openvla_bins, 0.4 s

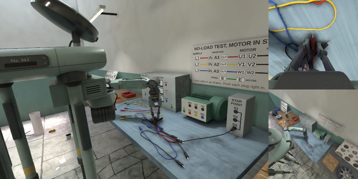R 148 190 970, 9 94 32, 100 -8 -5, 21. Base. Camera 437, -8 -97 -23

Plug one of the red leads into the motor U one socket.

128 130 128 128 128 128 0 128 128 128
